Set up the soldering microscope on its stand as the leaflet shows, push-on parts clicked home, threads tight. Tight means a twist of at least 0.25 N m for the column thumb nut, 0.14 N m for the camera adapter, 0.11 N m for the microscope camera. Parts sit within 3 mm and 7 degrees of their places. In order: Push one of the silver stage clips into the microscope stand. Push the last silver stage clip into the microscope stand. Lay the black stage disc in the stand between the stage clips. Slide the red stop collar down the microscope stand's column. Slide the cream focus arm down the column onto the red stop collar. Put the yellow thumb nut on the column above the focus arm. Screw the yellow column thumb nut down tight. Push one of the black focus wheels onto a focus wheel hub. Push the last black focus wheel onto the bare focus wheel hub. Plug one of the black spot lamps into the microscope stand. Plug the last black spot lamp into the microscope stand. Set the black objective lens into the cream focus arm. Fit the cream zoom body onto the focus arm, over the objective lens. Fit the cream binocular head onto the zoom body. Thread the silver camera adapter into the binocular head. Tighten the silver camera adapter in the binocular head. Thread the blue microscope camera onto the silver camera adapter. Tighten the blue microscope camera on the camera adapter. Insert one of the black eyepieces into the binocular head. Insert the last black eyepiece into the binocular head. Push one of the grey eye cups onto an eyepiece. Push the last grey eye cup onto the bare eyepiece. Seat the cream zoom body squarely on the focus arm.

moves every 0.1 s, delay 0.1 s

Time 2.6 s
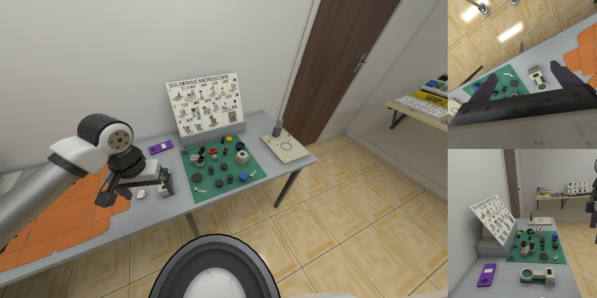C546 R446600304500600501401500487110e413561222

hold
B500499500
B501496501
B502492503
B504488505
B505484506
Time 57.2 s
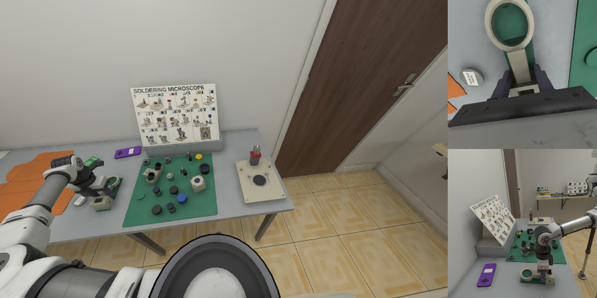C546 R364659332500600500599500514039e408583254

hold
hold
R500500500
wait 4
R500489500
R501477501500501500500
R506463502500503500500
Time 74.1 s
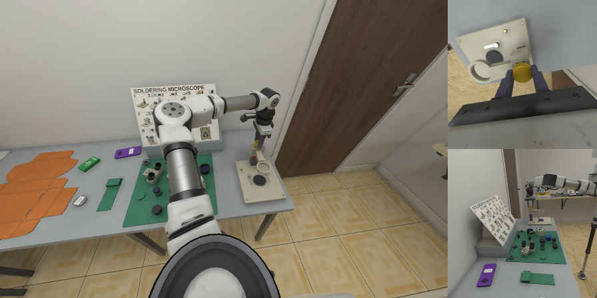C546 R543623381500600500487500599036e468555330

R501503501
hold
hold
R501502501500514500500
R501501501500528500500
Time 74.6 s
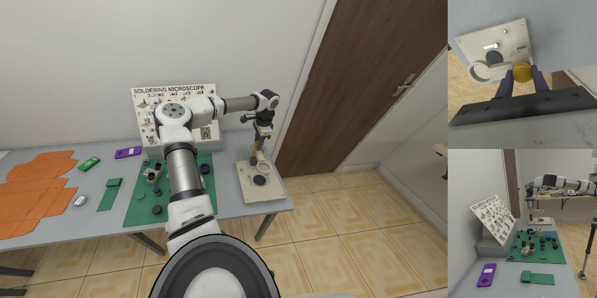C546 R543624381500600500487500599036e468555330

R501500501500541499500
R501500501500550499500
R501500501500555500500
R501500501500556500500
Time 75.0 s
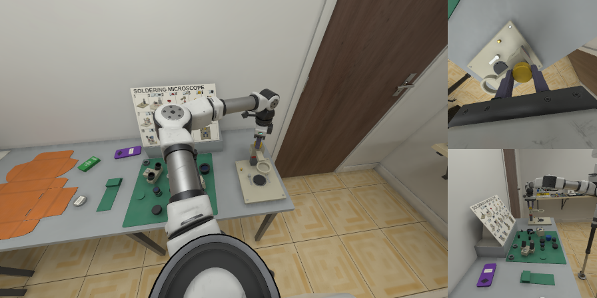C546 R542623381500600500540500592036e468557330

R501500501500555499500
R501500501500555499500
R501500501500555500500
R501499501500555500500
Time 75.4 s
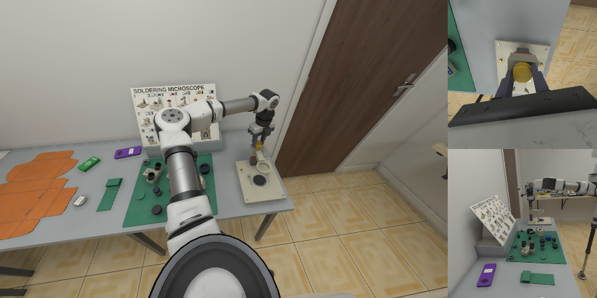C546 R542624381500600500593500536036e467560330

R501499501500555500500
R500499501500555500500
R500499501500556500500
R500499501500555500500
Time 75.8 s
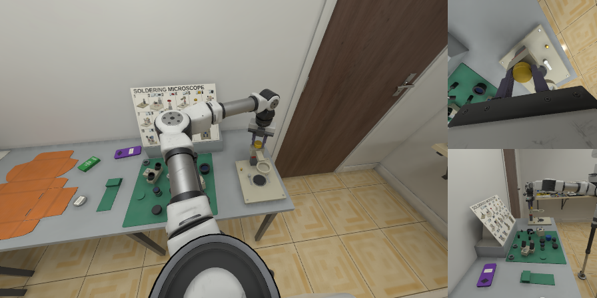C546 R543624381500600500591500458036e467562331

R501499501500555500500
R501499501500555500500
R500499501500555500500
R500499501500555500500
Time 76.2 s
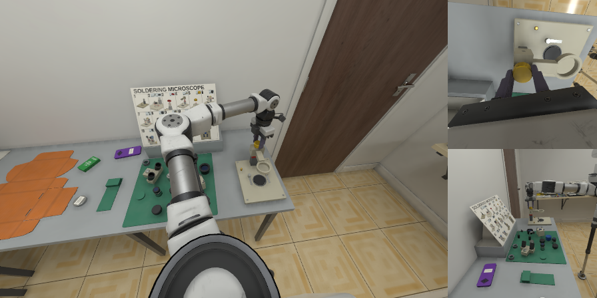C546 R543624381500600500533500406036e467564331

R500499501500555500500
R501499502500555500500
R501499502500555500500
R501499502500555500500
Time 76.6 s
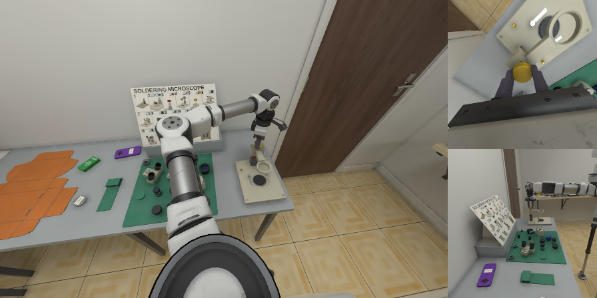C546 R543624381500600500456501410036e466566331

R501499502500555500500
R501499502500554500500
R501499502500554500500
R501499502500555500500
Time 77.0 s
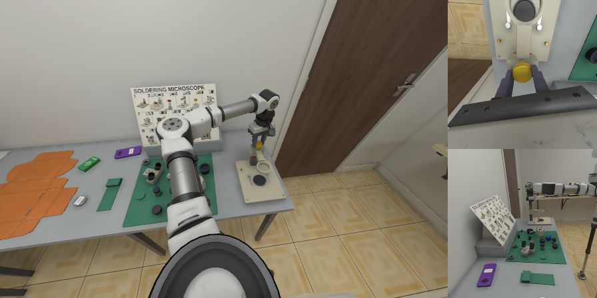C546 R543624381500600500405500469036e466567331

R501499502500555500500
R501499502501553500500
R501499502501544500500
R501499502500532500513
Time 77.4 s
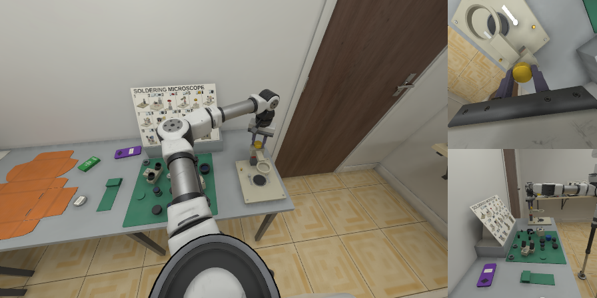C546 R543624381500600500411500545036e466568331

R501499502500518500500
hold
hold
R501499501
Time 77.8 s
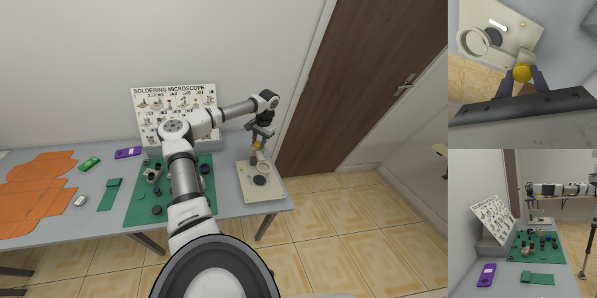C546 R542624381500600500429500570039e467569332

hold
R500500499501498500500
R500501500500486500500
R500501500500472500500e498503499
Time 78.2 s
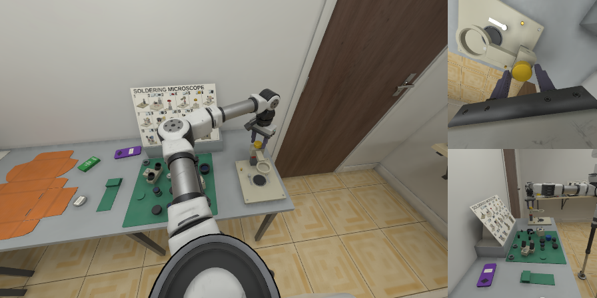C546 R543624381500600501428500569049e467568331

R500501500500458500500
R499501500500449500500
R500500500500444500500
R500500500500443500500
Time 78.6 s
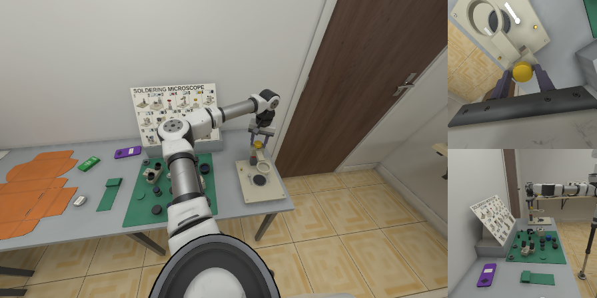C546 R543624381500600500402500520049e467568331

R500500500500443500500
R500500500500443500500
R500500500500443500500
R500500500500443500500
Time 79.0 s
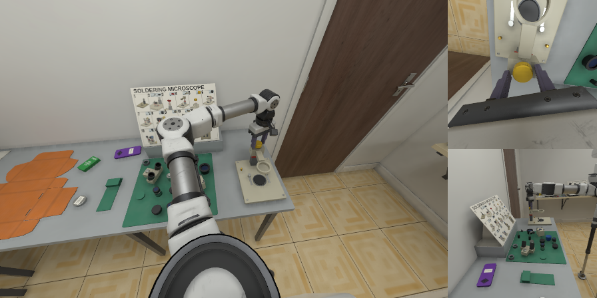C546 R543624381500600500419500441049e467567331

R500500500500444500500e500499500
R500500500500444500500
R500500500501443500500
R500500500501443500500
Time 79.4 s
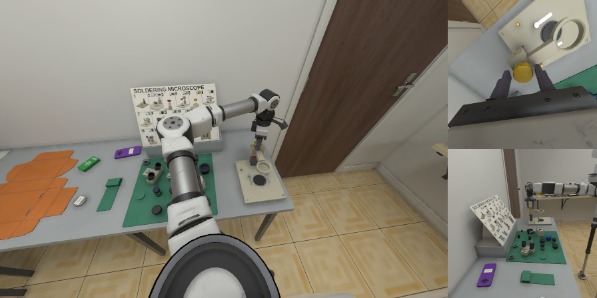C546 R543624381500600500488500401049e467566331

R500500500500443500500
R500500500500443499500
R500500500500443500500
R500500500500443500500e500499500
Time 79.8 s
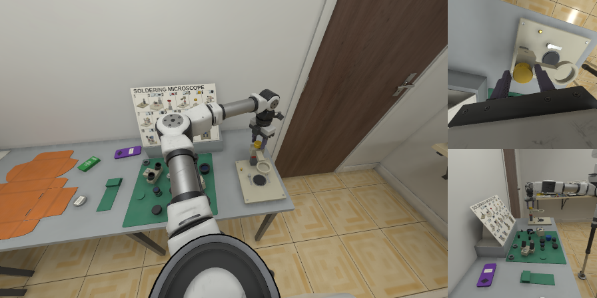C546 R543624381501600500565500424049e467564331

R500500500500443500500
R500500500500444500500
R500500500500444500500
R500500500500443500500
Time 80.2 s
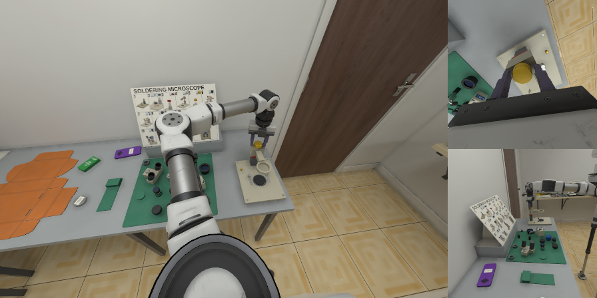C546 R543624381500600500600500497049e467562331

R500500500500443500500
R500500500500443500500
R500500500500443500500
R500500500500445500500
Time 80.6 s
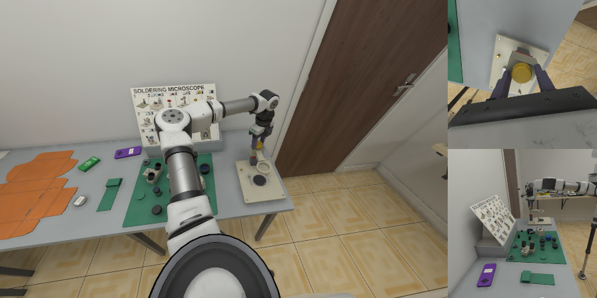C546 R543624381501600500570499572049e467559330

R500500500500455500500
R500499500500467500500
R500500500500482500500
hold
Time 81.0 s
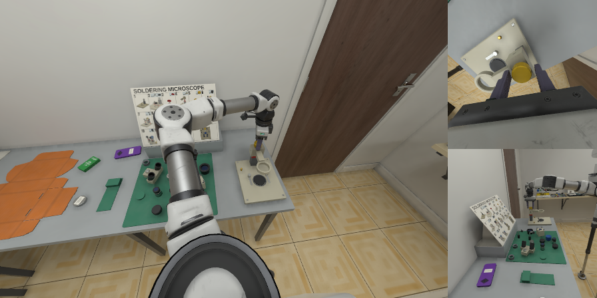C546 R543624382501600501511499599049e468557330

hold
hold
hold
R500500500499500500460
R500500500499500500460
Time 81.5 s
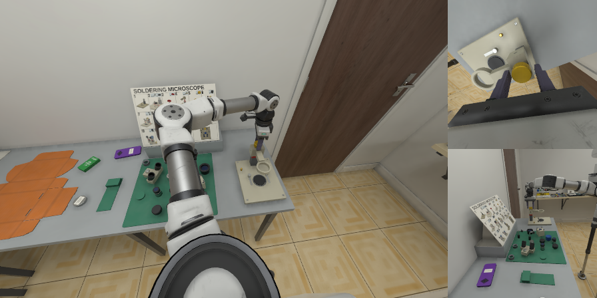C546 R543624382501600501506499600049e468556330

R500500499500500500460
R500500499500500500460
R500500501500500500490
R500500501501500500490
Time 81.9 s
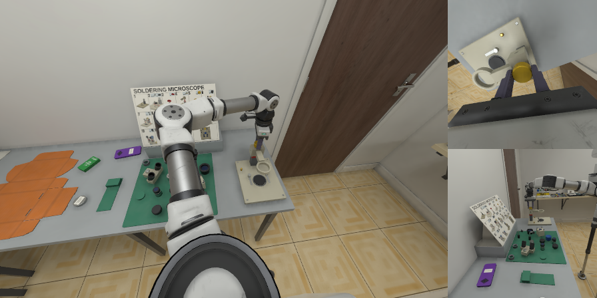C546 R543624381501600500506500600036e468557330

R500500501501502500490
R500500501500514500500
R500500501500528500500
R500500501501542500500
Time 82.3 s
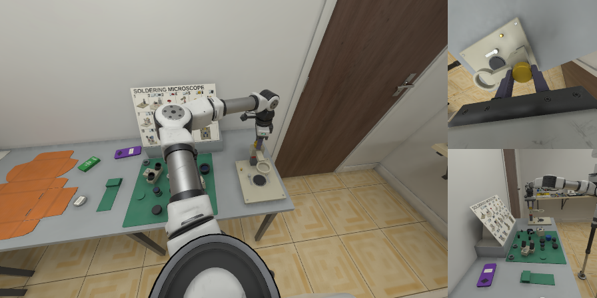C546 R543624381501600500514500599036e468557330

R500500501501552500500
R500500501500556500500
R500500501500557500500
R500500501500557499500
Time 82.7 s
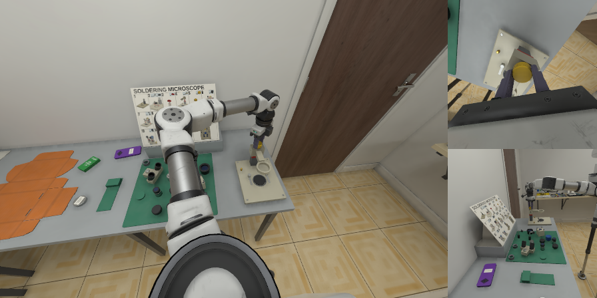C546 R543624381500600500574500567036e468559331

R500500502500557499500
R500500502500557499500
R501500502500557499500
R501500502500557499500
